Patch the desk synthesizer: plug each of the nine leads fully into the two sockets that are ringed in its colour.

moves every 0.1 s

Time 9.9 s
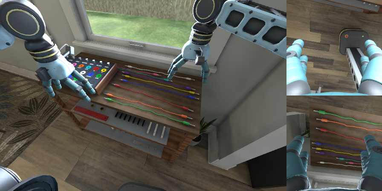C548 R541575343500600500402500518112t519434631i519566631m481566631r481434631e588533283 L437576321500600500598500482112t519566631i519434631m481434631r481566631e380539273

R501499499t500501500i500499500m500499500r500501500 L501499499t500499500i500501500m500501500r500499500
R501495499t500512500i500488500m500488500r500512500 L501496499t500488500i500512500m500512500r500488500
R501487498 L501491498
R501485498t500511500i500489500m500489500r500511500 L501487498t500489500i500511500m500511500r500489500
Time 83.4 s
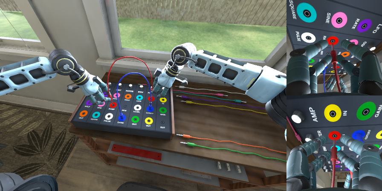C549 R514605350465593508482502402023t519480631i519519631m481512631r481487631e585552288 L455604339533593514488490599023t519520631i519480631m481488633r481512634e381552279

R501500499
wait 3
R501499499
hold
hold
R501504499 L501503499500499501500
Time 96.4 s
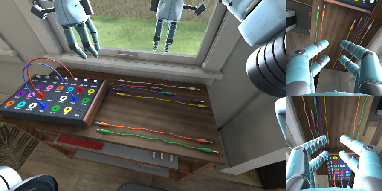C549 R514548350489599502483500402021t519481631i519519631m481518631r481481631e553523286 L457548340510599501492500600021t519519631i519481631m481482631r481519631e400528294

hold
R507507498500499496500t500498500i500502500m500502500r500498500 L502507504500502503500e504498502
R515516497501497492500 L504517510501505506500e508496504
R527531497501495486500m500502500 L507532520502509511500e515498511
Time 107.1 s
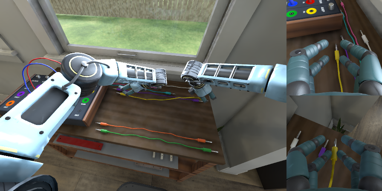C549 R578614350560579515524500403029t519475631i519521631m481512634r481488633e589543285 L473615367423555532538500593021t519519631i519481631m481482631r481519631e456552313

L497504501501502503500m500499500
L494509503503505506500
L491516506505509511500
L489522509507512514500
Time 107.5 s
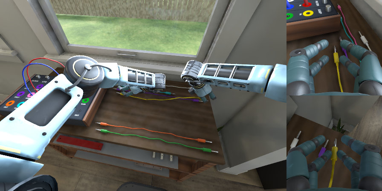C549 R578614350560579515524500403029t519475631i519521631m481512634r481488633e589543285 L471618369421547538543500590021t519519631i519481631m481481631r481519631e457554313

L489526509507513514500
L490527508506511511500
L494525504504507507500
L496521501e503521496
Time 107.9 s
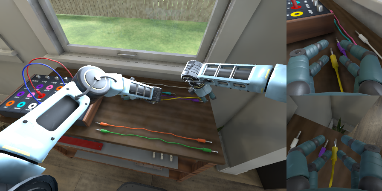C549 R578614350560579515524500403029t519475631i519521631m481512634r481488633e589543285 L468626372420535549553500585021t519519631i519481631m481481631r481519631e459561312

L498514500e501516497
L499507499e500509498
L499503499500501500500e499504499
hold
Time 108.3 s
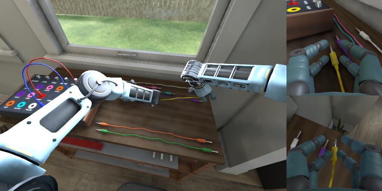C549 R578614350560579515524500403029t519475631i519521631m481512634r481488633e589543285 L468629372421534550553500585021t519519631i519481631m481481631r481519631e460564311

hold
hold
Lt500495500i500505500m500505500r500496500
hold
Lt500495500i500505500m500505500r500496500
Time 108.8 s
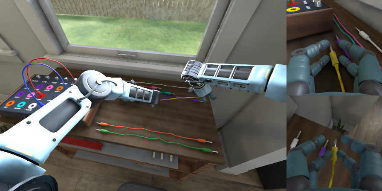C549 R578614350560579515524500403029t519475631i519521631m481512634r481488633e589543285 L468629372421534550554500584015t519515631i519484631m481484631r481517631e459564311

Lt500495500i500505500m500505500r500496500
Lt500495500i500505500m500505500r500496500
Lt500495500i500505500m500501500r500501500
Lt500495500i500505500r500501500
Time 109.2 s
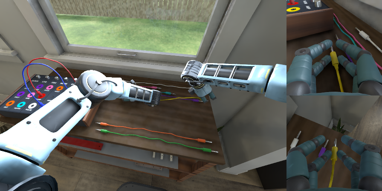C549 R578614350560579515524500403029t519475631i519521631m481512634r481488633e589543285 L468629372421534550554500584004t519510631i519489631m481486632r481515631e459564311

Lt500495500i500505500
Lt500496500i500505500
Lt500497498i500506497m500508497r500493497
Lt500486491i500523486m500526487r500475488
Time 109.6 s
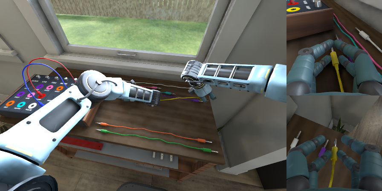C549 R578614350560579515524500403029t519475631i519521631m481512634r481488633e589543285 L468629372421534550554500584000t519506631i519493631m481487631r481515631e459564311

Lt500490494i500516490m500519491r500482492
Lt500497499i500505497m500507497r500493498
Lt500501500i500501499m500504498r500497499
Li500501499
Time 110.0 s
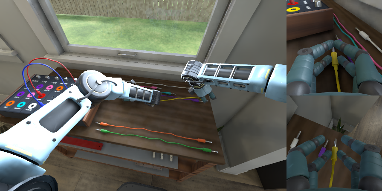C549 R578614350560579515524500403029t519475631i519521631m481512634r481488633e589543285 L468629372421534550554500584000t519506630i519493630m481488631r481514630e459564311

Lm500505498
L499496499
L499490499
L499488499t500498500
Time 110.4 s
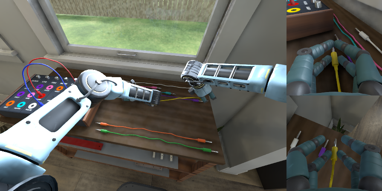C549 R578614350560579515524500403029t519475631i519521631m481512634r481488633e589543285 L468628372421534550554500584000t519507630i519493630m481488631r481514631e459564311

hold
L499495499i500503499
hold
Lt500498499
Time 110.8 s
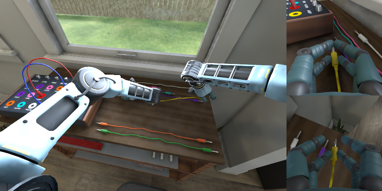C549 R578614350560579515524500403029t519475631i519521631m481512634r481488633e589543285 L468626372421534550554500584000t519506631i519493630m481488631r481514631e458562312

hold
Lt500510500i500490501m500504500r500494500
Lt500514501i500487501m500506501r500490501
Lt500512501m500509500
Lm500512498r500490500
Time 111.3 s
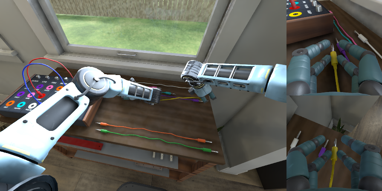C549 R578614350560579515524500403029t519475631i519521631m481512634r481488633e589543285 L468626372421534550554500584019t519518631i519483631m481487633r481513633e458562312

Lm500516495r500486497
Li500499500m500518492r500484494
Lm500515493r500485493
hold
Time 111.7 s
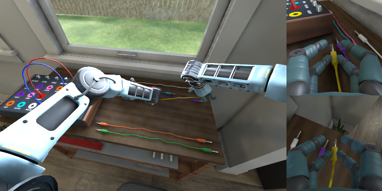C549 R578614350560579515524500403029t519475631i519521631m481512634r481488633e589543285 L468626372421534550554500584023t519520631i519480631m481488634r481513634e458562312

hold
hold
R499497499500501501500 L500498499
R495489498500504504500 L500489498
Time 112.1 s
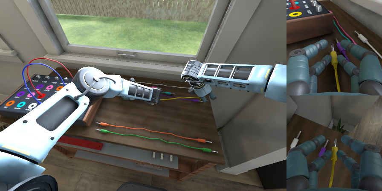C549 R578614350560579515523500403029t519475631i519521631m481512634r481488633e589543285 L468626372421534550554500584023t519520631i519480631m481488633r481512634e458562312

R491481497500507507500 L500477497500499498500
R490476496500508508500 L500464491497496492500
R489475496500508508500 L502454485494493484500
R486470496499510510500 L503448476491490475500
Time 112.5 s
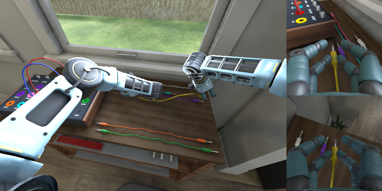C549 R575608349554583510516502401029t519475631i519521631m481512634r481488633e589541284 L468617370422541547551499586023t519520631i519480631m481488633r481512633e453554313

R482463496499512513500 L504446470488487469500
R479457496499513516500 L505444466486486464500e450457496
R477453495500513518500 L505443464486485462500e451458491
R475452495500511519500 L508443462487483461500e453458485
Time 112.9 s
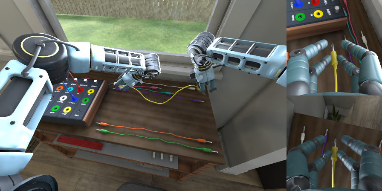C549 R569596348541591503502502400029t519475631i519521631m481512634r481488633e589537283 L470601360438573529537495593023t519520631i519480631m481488633r481512633e437539313

R474451495500509520500 L511444460488481462500e455466483
R473452496500507520500 L516445457492478463500e459475483
R472453497500504521500 L522445455497475465500e463481483
R471454497501501521500 L528448454502471468500
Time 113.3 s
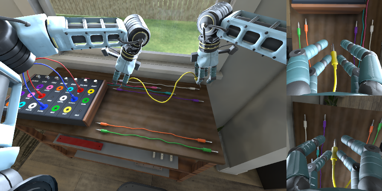C549 R560580347520598500492502400029t519475631i519521631m481512634r481488633e589533282 L476584347469594512513492599023t519520631i519480631m481488633r481512633e423529307

R471454498502498522500 L534450453506468471500
R470455498503496522500 L538454453509465475500
R470456498504494522500 L541456453510464477500
R470458499504493522500 L542457453511463478500
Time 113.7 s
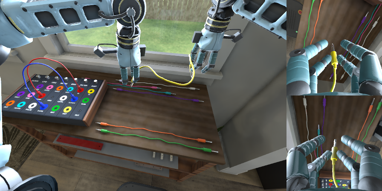C549 R548564347492600504496504400029t519475631i519521631m481512634r481488633e589530281 L489567330496599516468483593023t519520631i519480631m481488633r481512633e418521301

R472461499504492521500 L543458453511463479500
R475465499504493519500 L542459454511464480500
R478470499503494516500 L539462456511466481500
R482476499503495513500 L532469464509472484500
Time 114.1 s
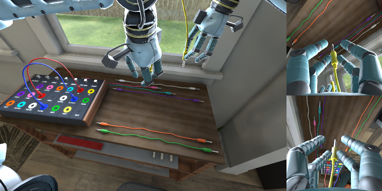C549 R540554347474596506502507400029t519475631i519521631m481512634r481488633e588529281 L501555318507596528435483574023t519520631i519480631m481488633r481512633e422513297

R486482499502496510500 L524477473507480488500e513478485
R490489499 L514487483503488492500
R495494500501499504500
hold
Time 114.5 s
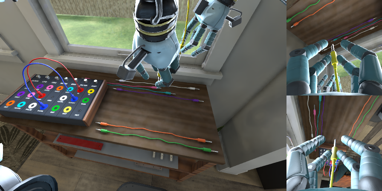C548 R536549347465594507505509401029t519475631i519521631m481512634r481488633e587529281 L507549312511593535421486560023t519520631i519480631m481488633r481512633e425508294

R499499499
L500499499
hold
hold
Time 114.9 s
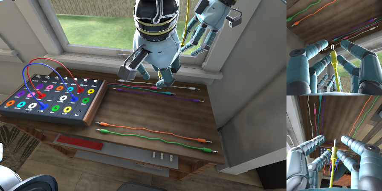C548 R536549347464593507505509401029t519475631i519521631m481512634r481488633e588529281 L507549312512593535421487560023t519520631i519480631m481488633r481512633e425507293

hold
hold
B500501500
B500505500
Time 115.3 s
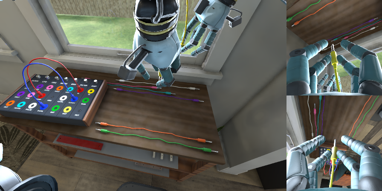C548 R536549347464593507505509401029t519475631i519521631m481512634r481488633e588529281 L507549312512593535421487560023t519520631i519480631m481488633r481512633e425507293

B500513500
B500523500
B500532500
B499540500
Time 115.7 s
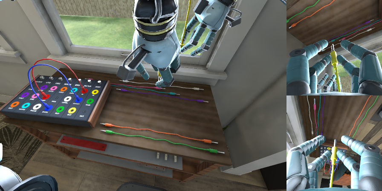C548 R536549347464593507505509401029t519475631i519521631m481512634r481488633e586529281 L507549312511593535421487560023t519520631i519480631m481488633r481512633e423508294

R497499499500500499500 B499547500
B500553500
B500558500
B499562500
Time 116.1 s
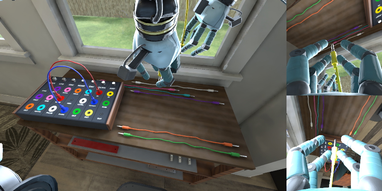C548 R536549347464593507505509401029t519475631i519521631m481512634r481488633e587529281 L507549312511593535421487560023t519520631i519480631m481488633r481512633e424507294

B499566500
B500568500
B500568500
B500566500
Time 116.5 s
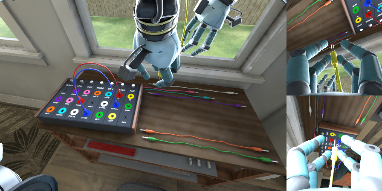C548 R536549347465593507505509401029t519475631i519521631m481512634r481488633e588529281 L508549312512593535421487560023t519520631i519480631m481488633r481512633e425507294

B499564500
B499562500
R501499498 B499558500
B500552500
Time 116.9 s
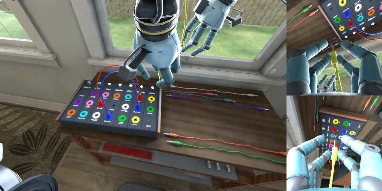C548 R536549347465593507505509401029t519475631i519521631m481512634r481488633e588529281 L508549312512593535421487560023t519520631i519480631m481488633r481512633e425507293

B500545500
B500537500
B500529500
B500521500
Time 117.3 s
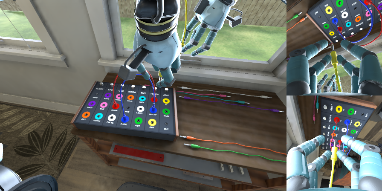C549 R537549347465593507505509401029t519475631i519521631m481512634r481488633e589529281 L508549312512593535421488560023t519520631i519480631m481488633r481512633e426507293

B500512500
hold
hold
hold
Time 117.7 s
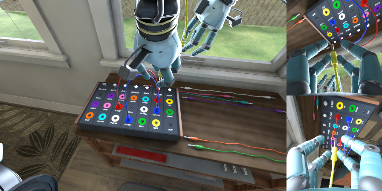C549 R536549347465593507505509401029t519475631i519521631m481512634r481488633e588529281 L508549312512593535421487560023t519520631i519480631m481488633r481512633e425507293

hold
hold
hold
hold
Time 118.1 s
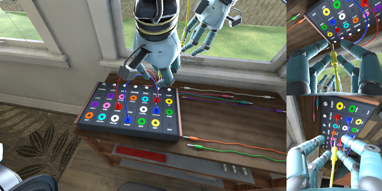C549 R536549347465593507505509401029t519475631i519521631m481512634r481488633e588529281 L507549312512593535421487560023t519520631i519480631m481488633r481512633e425507293

hold
R500501499 L500501499
R500510499 L500510499
R500523498 L500523499
